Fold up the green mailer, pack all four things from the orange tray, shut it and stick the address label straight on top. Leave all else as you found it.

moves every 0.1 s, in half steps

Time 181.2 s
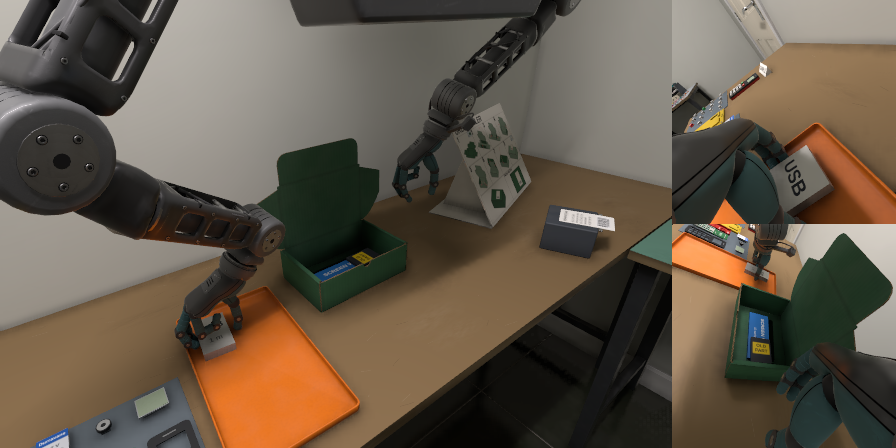C527 R547582462517599502402517490042t514518624i523575625m507575625r490540566e627477500 L439617387499600500588501547065t515495624i524414626m506416625r490460567e434513334

Lt500495500i500504500m500505500
Lt500494500i500504500
Li500504500m500505500
Lt500494500i500505500m500504500
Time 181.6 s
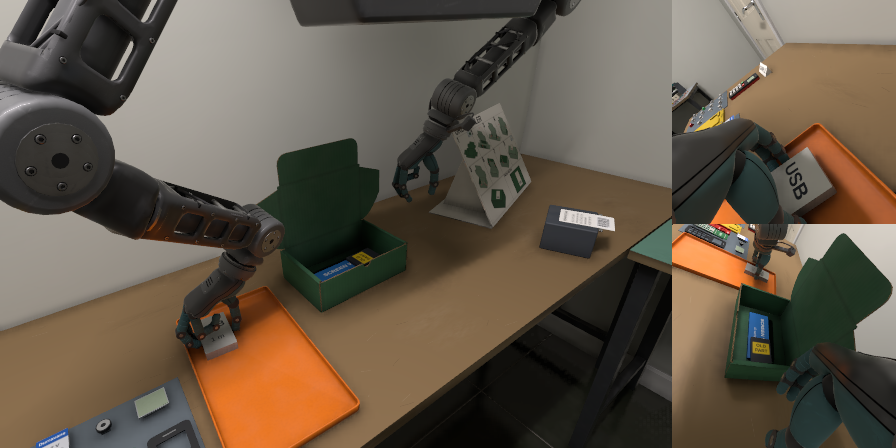C527 R547582462517599502402517490042t514518624i523575625m507575625r490540566e627477500 L439617387499600500588501547058t515492624i524417626m506420625r490460567e434513334

Lt500494500m500504500
Lt501494500i500505500m500504500
Lt501499500i500505500m500499500
Li500505500
Li499505500m500499500
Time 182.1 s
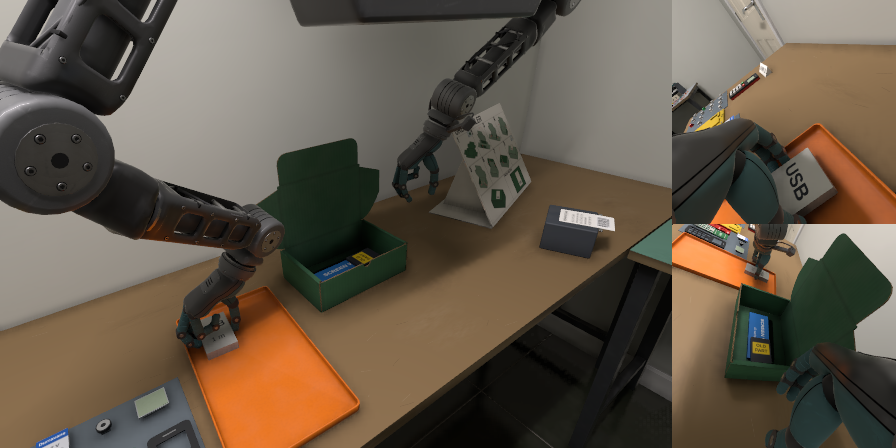C527 R547582462517599502402517490042t514518624i523575625m507575625r490540566e627477500 L439617387499600500588501547056t515491624i524420626m506421625r490460567e434513333

hold
Li499505499
Li500505499
Li500501500
Lt500494500i500501500m500502500r500500499
Lt501489500i499503500m500504500r500500497
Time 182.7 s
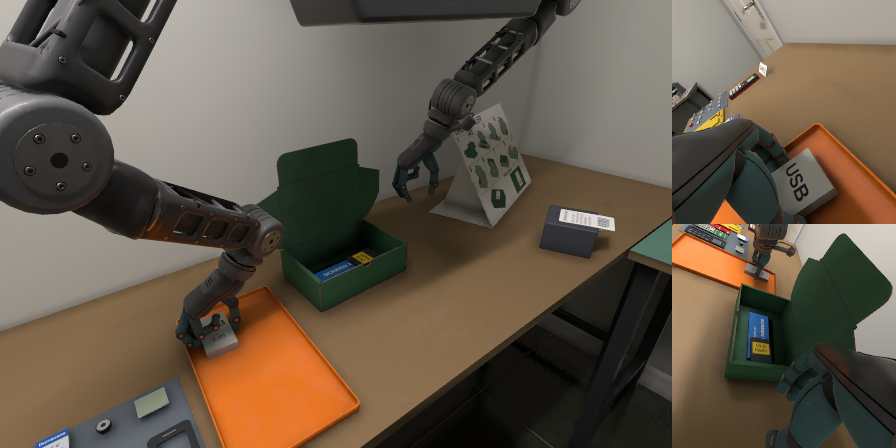C527 R547582462517599502402517490042t514518624i523575625m507575625r490540566e627477500 L439617387499600500588501547054t515491624i524422625m506421625r490460566e434513333

Lt501485499i499505499m500506499
L503500499i499506499r500500497
L501492498i500508499m500506499r500500497
L500474500r500500497
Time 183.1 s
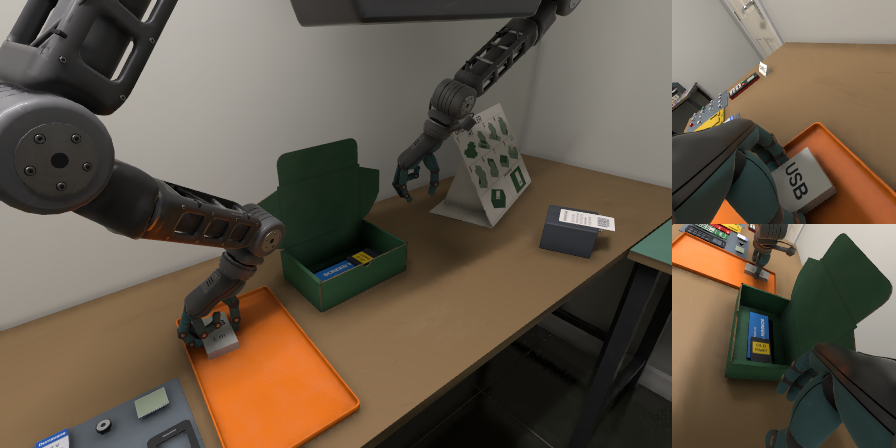C527 R548582462517599502402517490042t514518624i523575625m507575625r490540566e627477500 L440616387499600500588500547051t515488624i524422625m506422625r490460562e434513333

L499454502
L502442501t501487499r500500497
L505440503
L511442505500506500500e479478494
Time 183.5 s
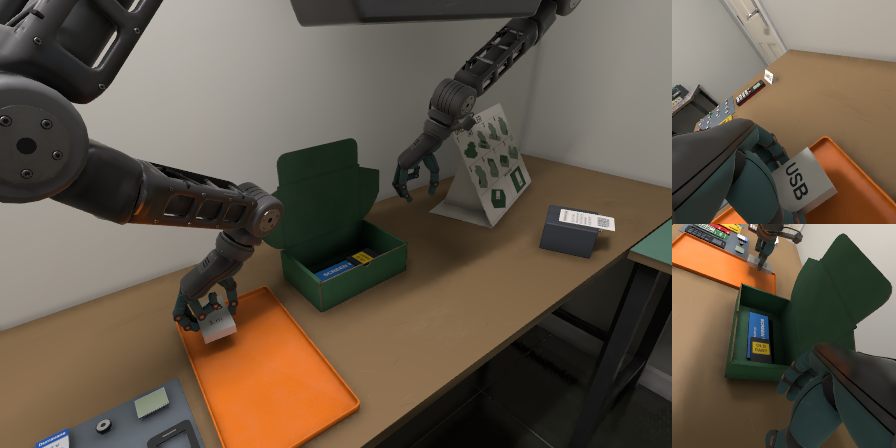C527 R547582462517599502402517490042t514518624i523575625m507575625r490540566e627477500 L440605387499600500588500547051t515489624i524423625m506423625r490460559e431508330

L519446512500516500500r500499498
L526452515500526500500
L535458520500534500500
L541464525500538500500r500499499
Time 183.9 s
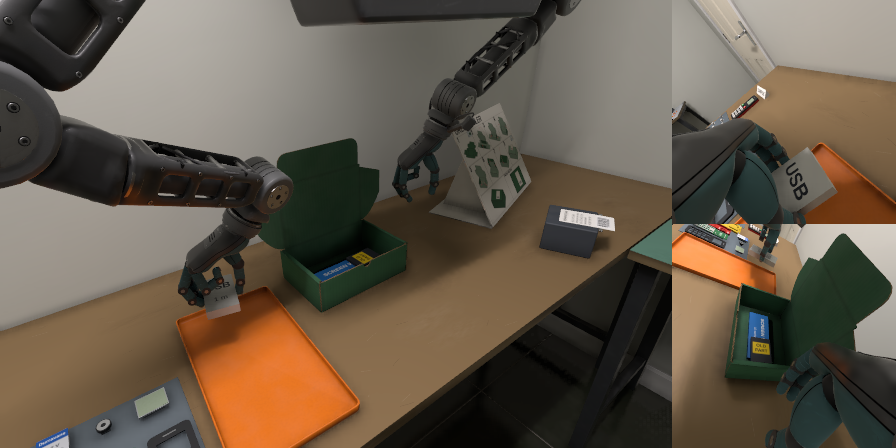C527 R547582462517599502402517490042t514518624i523575625m507575625r490540566e627477500 L445595390499600500595500532051t515489624i524423625m506423625r490459557e427505330

L544472529500538500500
L545478530500538500500
L547482531500538500500
L549486532500538500500
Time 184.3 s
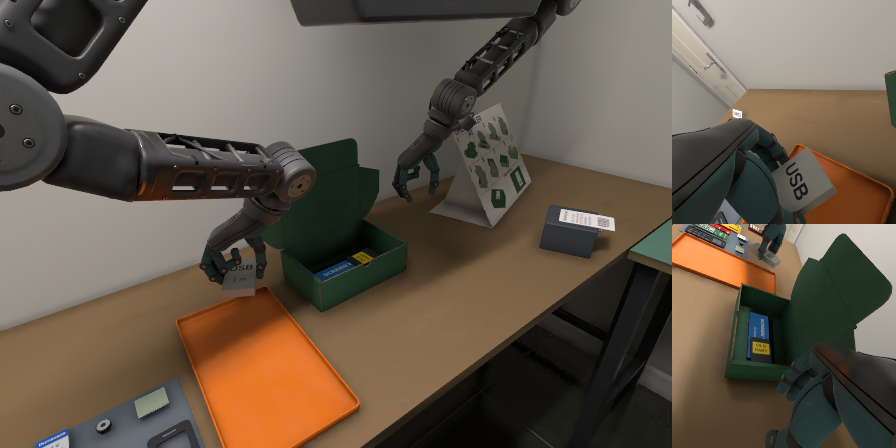C527 R547582462517599502402517490042t514518624i523575625m507575625r490540566e627477500 L455589396499600500600501504051t515489624i524423625m506423625r490458556e428507331

L550492534500538500500e504518518
L550496534501536498500
L547496535501536498500
L548498533500538500500
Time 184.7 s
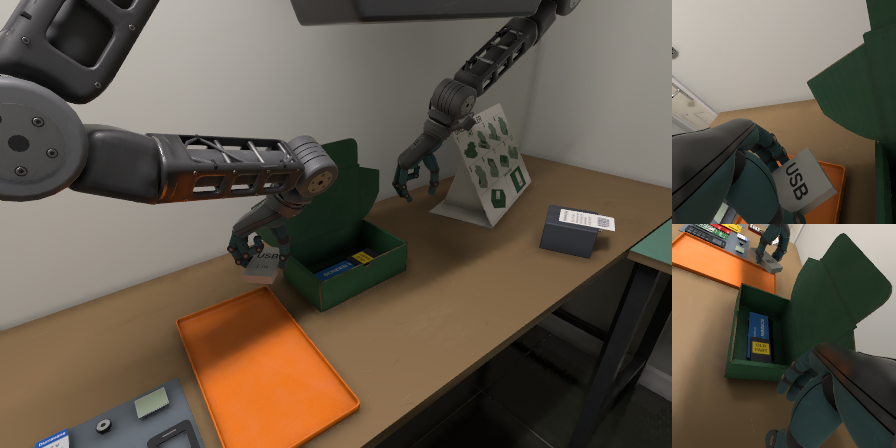C527 R547582462517599502402517490042t514518624i523575625m507575625r490540566e627477500 L465588403500600501597501478051t515489624i524423625m506423625r490458556e430511335

L550500534500538500500
L547502535500538500500
L547504535501538498500
L546506537501538498500e502518528
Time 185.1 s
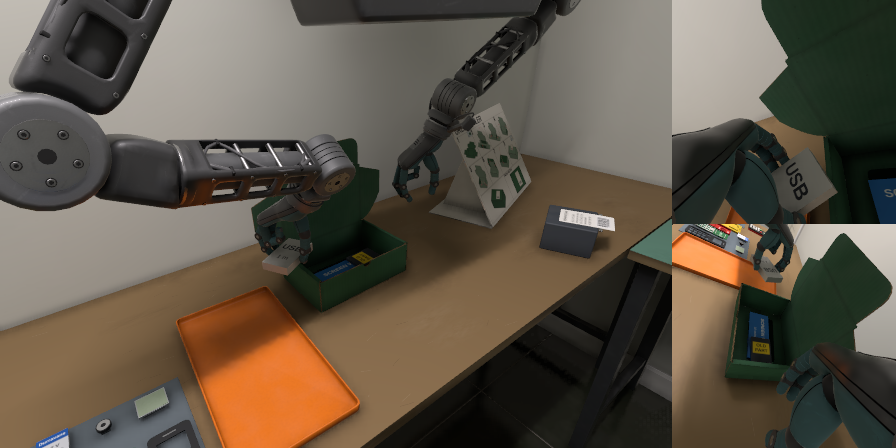C527 R547582462517599502402517490042t514518624i523575625m507575625r490540566e627477500 L475588411499600501587501451051t515489624i524423625m506423625r490458556e432515338

L546508537501538498500
L545508540500538500500
L544508538500538500500
L543510540501534498500
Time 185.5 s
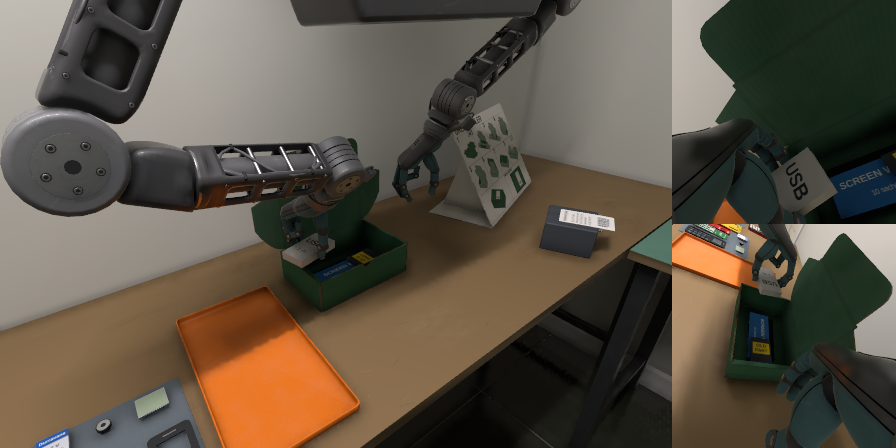C527 R548582462517599502402517490042t514518624i523575625m507575625r490540566e627477500 L485590419499600501571501429051t515489624i524423625m506423625r490458556e433519344

L542510541501530498500
L541512543500522500500e515524537
L541512543e525528539
L529510535
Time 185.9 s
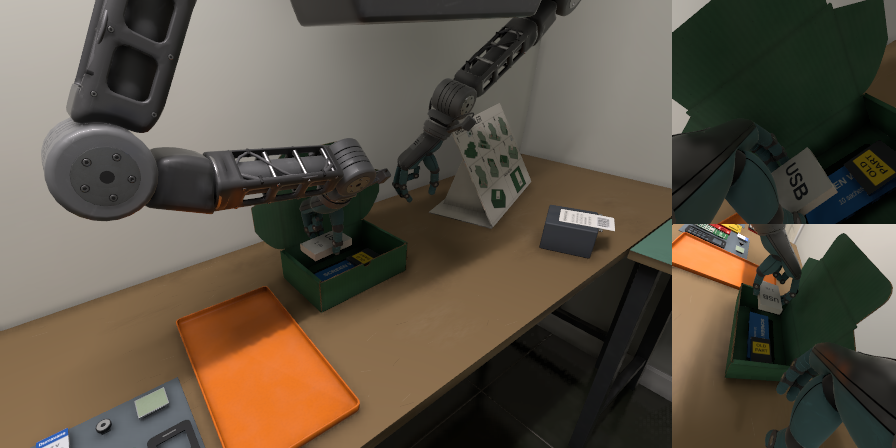C527 R547582462517599502402517490042t514518624i523575625m507575625r490540566e627477500 L492592427499600501559501419051t515489624i524423625m506423625r490458556e437524352

L514504516
L501502503
hold
hold
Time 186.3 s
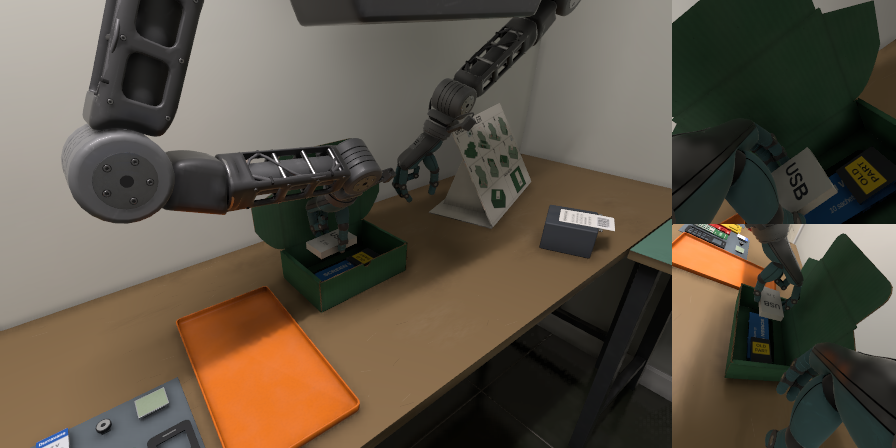C527 R547582462517599502402517490042t514518624i523575625m507575625r490540566e627477500 L495593430500600501559501419051t515489624i524423625m506423625r490458556e439525354

L500530500
L500560500
L501576498
L501570498
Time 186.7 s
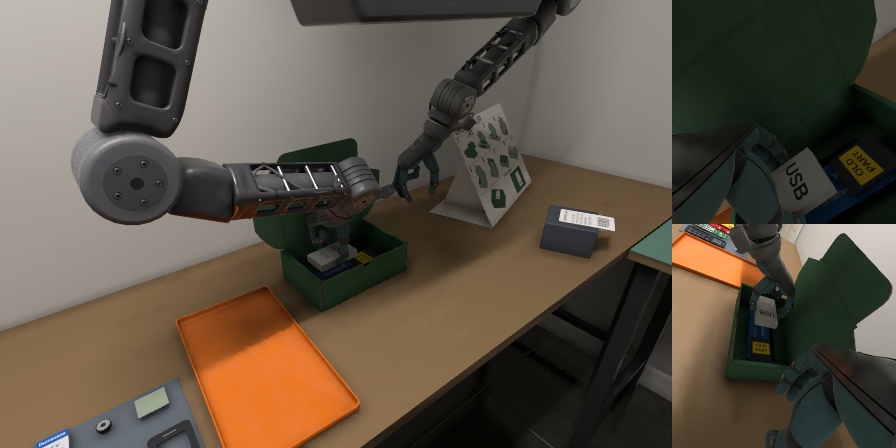C527 R548582462517599502402517490042t514518624i523575625m507575625r490540566e627477500 L495603430500600501559501419051t515489624i524423625m506423625r490458556e441527354

L498550499
L499528502501500498500
L500516500
L500514500t501490500i499505500m500504500r500499500e498502508
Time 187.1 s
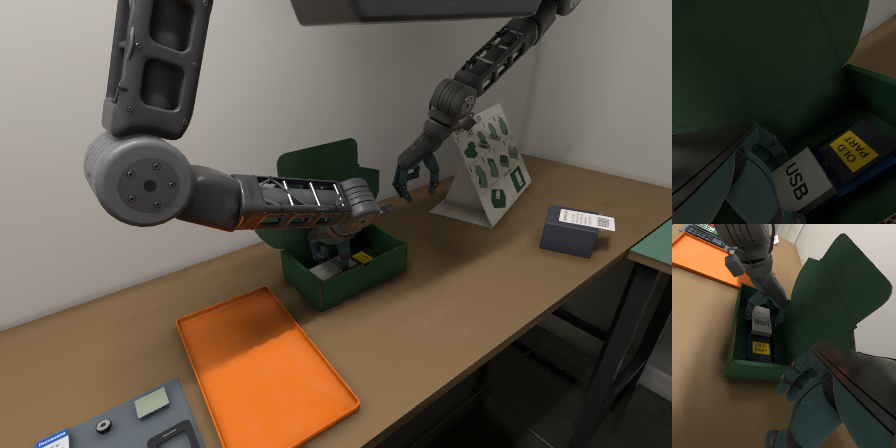C527 R547582462517599502402517490042t514518624i523575625m507575625r490540566e627477500 L495611430500600501559501419051t515489624i524423625m506423625r490458556e443528355

L500508500t500497500i500502500m500501500
Lt500501500i500499500m500499500r500501500
Lt500503500i500497500m500497500r500501500
Lt500504500i500495500m500495500
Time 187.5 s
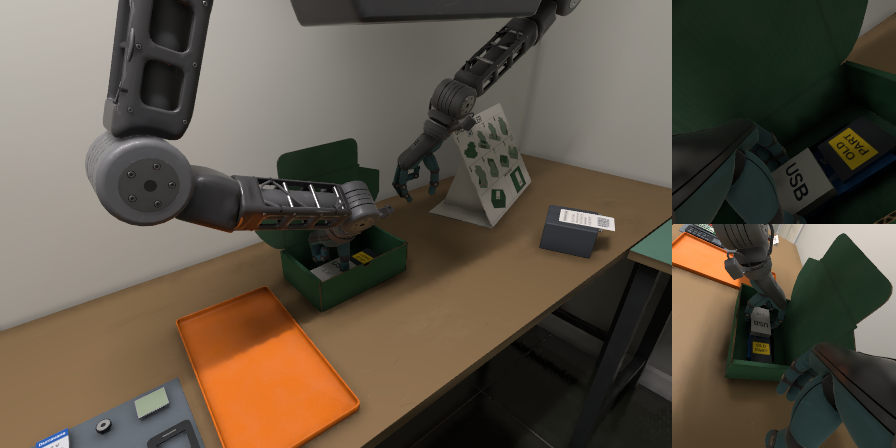C527 R547582462517599502402517490042t514518624i523575625m507575625r490540566e627477500 L495612430500600501559501419056t515492624i524420625m506420625r490458556e443528356

Lt500506500i500492500m500492500r500501504
Lt500502500r500501505
Lr500501506
L500498500t501500500i500497500m500497500r500501506
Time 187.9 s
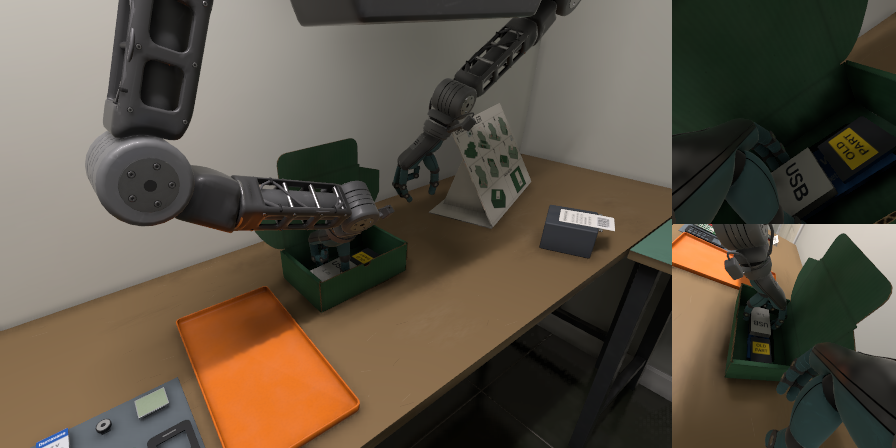C527 R547582462517599502402517490042t514518624i523575625m507575625r490540566e627477500 L495612430500600501559501419066t515495624i524413625m506414625r490459561e443528356

L500484500
R496498498500502500500 L500468500
R480486486504512506500 L500450500r500500501
R461474471506524514500 L498438499t500498500i500501500
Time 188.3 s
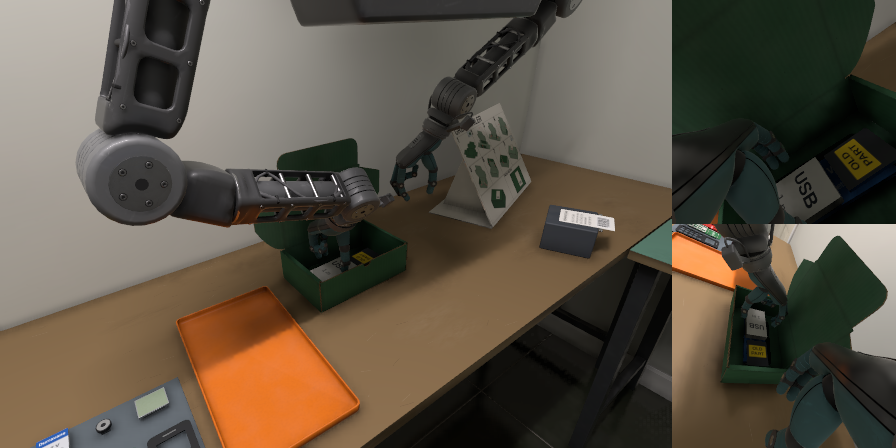C527 R546581461516599502401516493042t514518624i523575625m507575625r490540566e627478500 L495606430500600501559501419069t515495624i524411625m506412625r490460566e441527355

R451466464509530518500 L494442499506496496500t500494500i499503500m500503500r500500499
R448462465509530518500t501501500i500499500e484544492 L487452500512492490500t500495500i500505500m500505500r500500501e473482482
R447460467508530520500e477548493 L480460495515488488500i500502500m500502500r500499500e467476477
R448460469510532521500e473556491 L477464484515488488500t500492500i500504500m500504500r500499498
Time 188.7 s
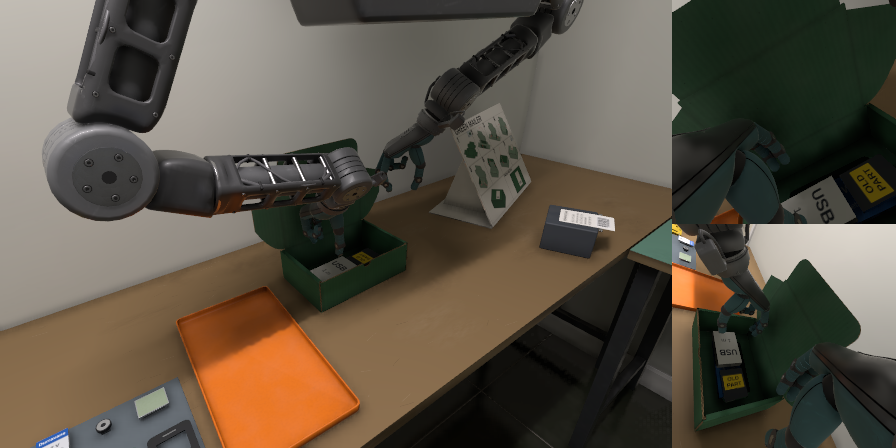C527 R535573454503600505401502516041t515519624i523575625m507575625r490540566e625486498 L493595430506599508563503422060t515490624i524415625m506415625r490460566e436523351

R451460468509532518500 L479472471515488488500t500499500i500501500m500501500r499500500
R449458468509530518500 L477478466517488488500t500495500i500504500m500504500r500501500
R449458472509530518500 L476484463517488488500t499498500i500505500m500505500r500501501
R449458472509530518500 L479492458515490488500t500496500i500505500m500505500
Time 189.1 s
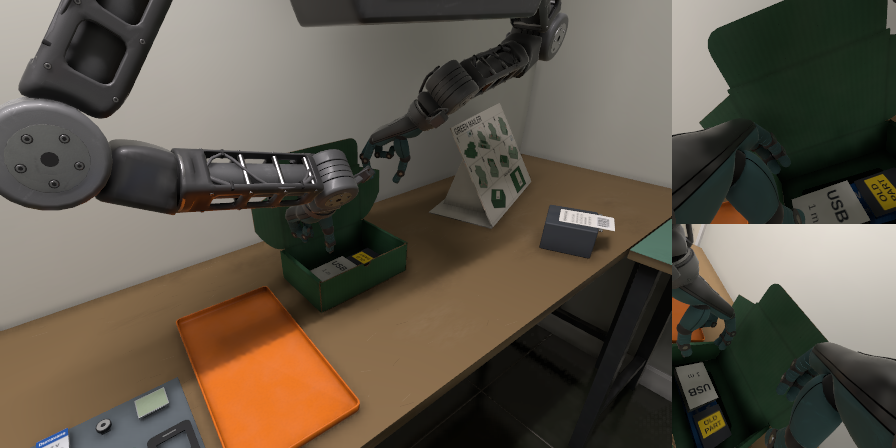C527 R523563447490599513409486540041t515519624i523574625m507575625r490540566e617500494 L488590423514597522570506429049t515485624i524420625m506420625r490460565e430516343

R450456475509530518500m500499500 L480498456515490488500t500497500i500505500m500505500r500500501
R448456478509530518500e441572461 L481504454515488488500i500501500m500501500
R448456483511530519500e437568457 L481512454515488488500t500493499i500503499m500503499r500499498
R447456485511530519500e433564450 L482518460517488488500t500496500i500505500m500505500r500499500
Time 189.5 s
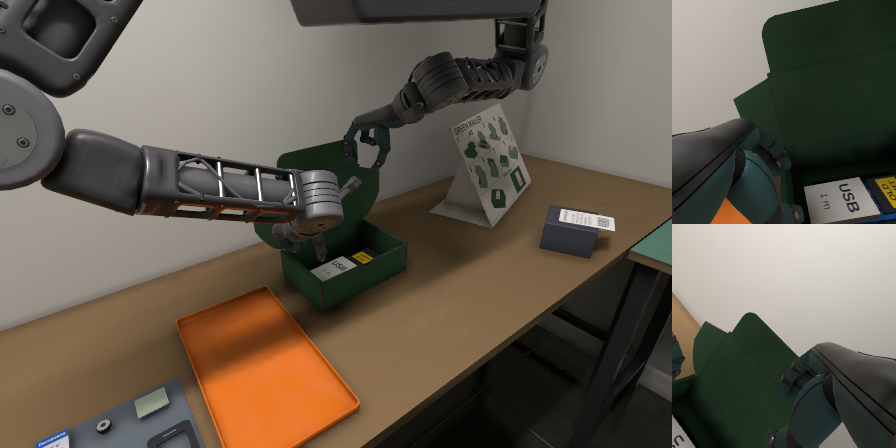C527 R511553443481596522423471557040t515519624i523574625m507574625r490540566e605515486 L484591414521592534576507436040t515479624i524424625m506424625r490459565e426509336

R447456489509532518500e434558449 L486526466515488488500t500497500r500500501
R446456495509532518500i500499500e444554438 L491532473515490488500t500498500i500504500m500504500
R444458505509530518500e460548424 L494524486i500501500m500501500
R444462512507528517500e474540419 L498508495504498497500t500494499i500502499m500502499r500500498
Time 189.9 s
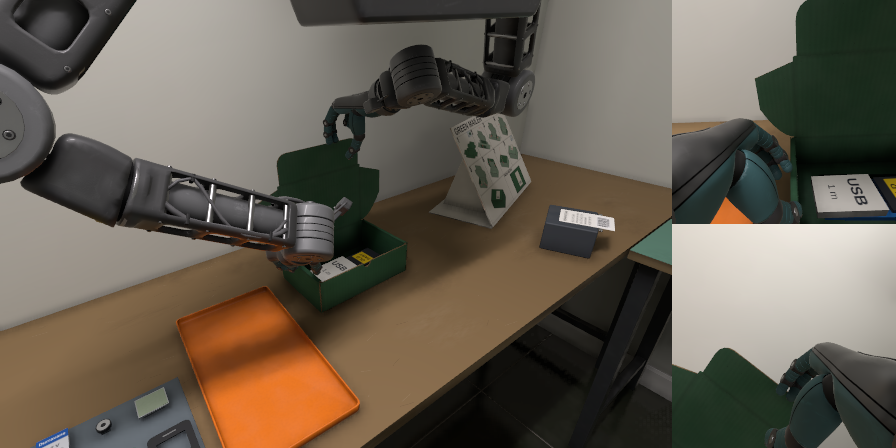C527 R500544443475591532442459571040t515519624i523574625m507574625r490540566e594527473 L482596409524587543580507441033t515477624i524429625m506429625r490460566e426507334

R445472528506518510500e488526436 Lt500499500i500501500m500501500r500500499
R452482538i500501500e498514456 Lt500496500i500502500m500503500r500500499
R469492529502500501500e502506479 Lt500501500i500499500m500500501r500500501
Lt500495500i500502500m500502500r500500499
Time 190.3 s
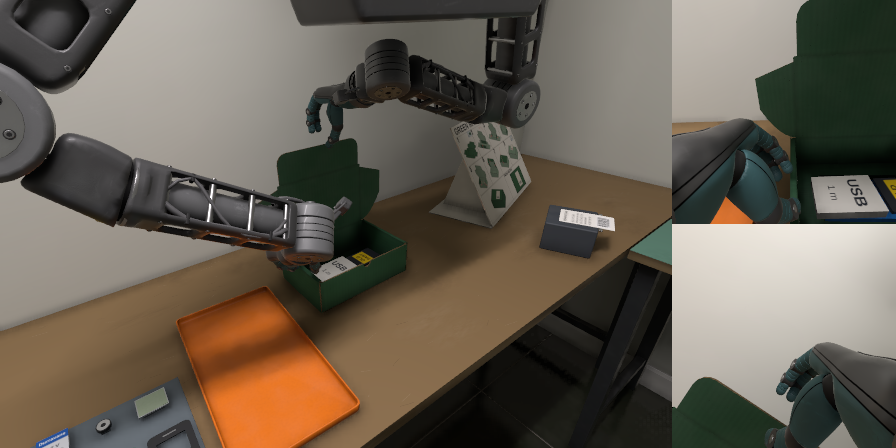C527 R492541449474590535448456573040t515519624i523574625m507574625r490540566e592531462 L482596410525587543580507441029t516474624i524430625m506430625r490460566e426507334

Lt499502500i500500501m500499500r500500501
hold
R499502502t500503500i500497500m500497500 L500502500m500499500
R497520505503500504500t500506499i500496499m500497499 L500510500
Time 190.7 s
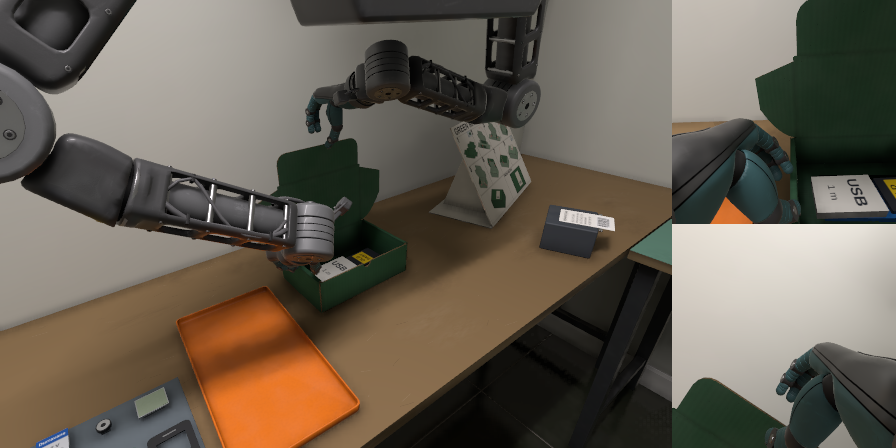C527 R491541449474590536448456573037t515521624i523573625m506573625r490540566e592531463 L482596409524587543580507441031t515476624i524430626m506430625r490460566e426507334

R494540508506500505500t500503500i500496500m500496500 L499518502500498500500
R495552509508500506500t500503500i500496500m500496500 L499522502
R494548508506500505500t500499500i500501500m500500501 L499520502
R496530507505500503500t501511498i500495499m500496499r500500499 Lt499501501
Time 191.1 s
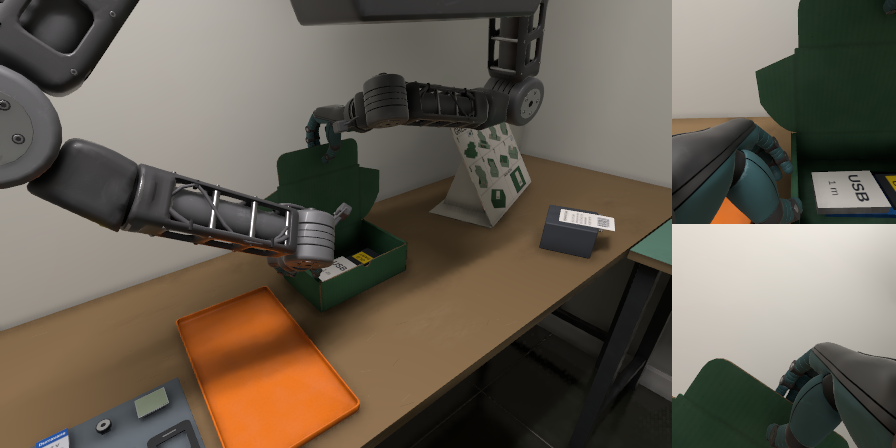C527 R490551451470587540450450571031t515524624i523570625m506570625r490540566e594530464 L482598409525587543581506442029t518474623i524430626m506430625r490460566e427508334

Rt500501500i500499500m500499500r500500501 L499516506t497502501
Rt500505500i500497500m500496499r500500499 L499514506t496503501
Rt499499502i500498501m500497501r500500501 Lt495503501
R501500503t499501501i500496501m500496501 Lt495504502
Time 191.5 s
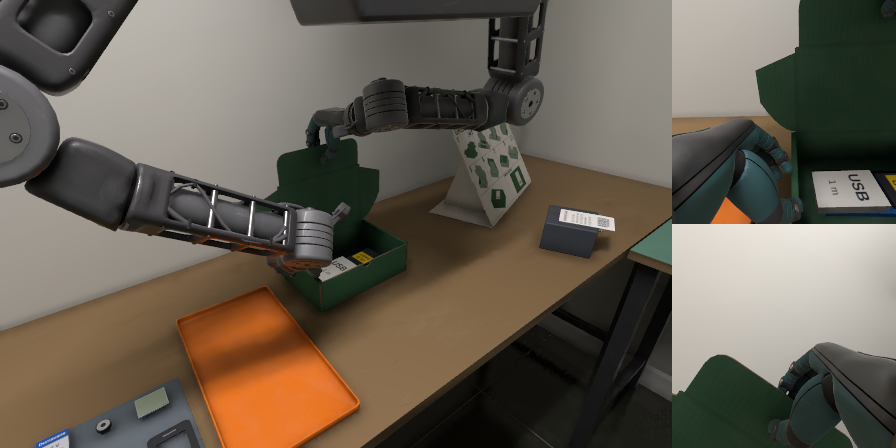C527 R490551451470586541450450570022t515528624i524566626m506565625r490540566e594530464 L482598409526587543581505441029t518474623i524430626m506430625r490460566e427508334

Rt499502500i500496500m500496500 Lt494504502
Rt500505500i500494500m500495500
Ri500494500m500495500 Lt493505501
Rt500504500i500494500m500495500 Lt492505501
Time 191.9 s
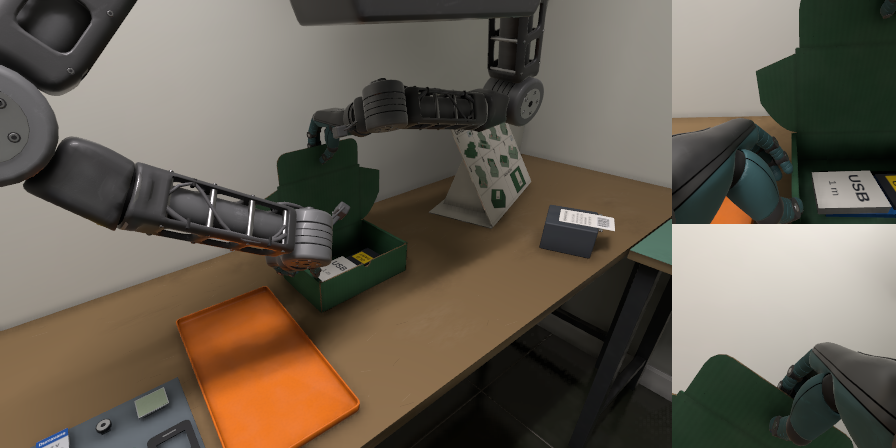C527 R490552451470586541450450570011t515533624i524559626m506559625r490540566e594530464 L482598409526587543581505441030t518475624i524430626m506430625r490460566e426508334

Rt500504500i500494500m500495500
Rt500504500i500494500m500495500 Lt492505501
Rt500504500i500494499m500495500 Lt491506500
Rt500502500i500497499m500499500
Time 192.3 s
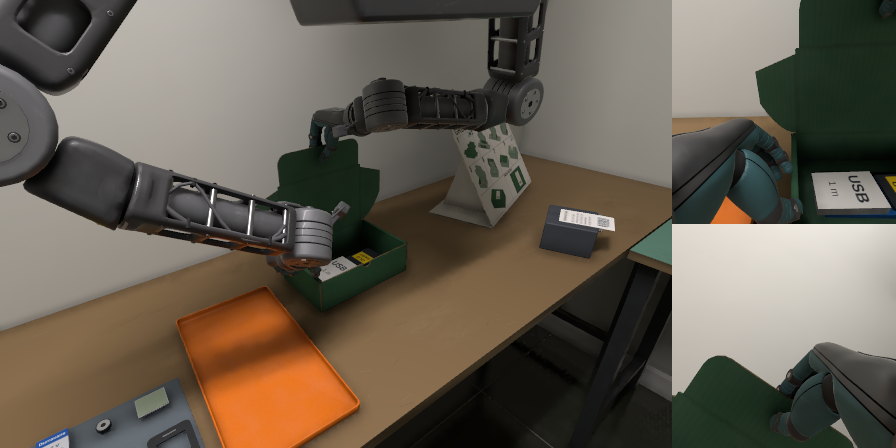C527 R490551451470586541450450570003t515535625i524554626m506553626r490540566e594530464 L482598410526587543581505441030t517475624i524430626m506430625r490460566e426508334

Rt501515495i498492497m499495497r500500498
Rt503527487i496487494m499489493r500500497 Lt491506501
R503500499502500501500t504534482i496483492m499486491r500500497
R514504485513500509500t504532484r500500497 Lt490506501
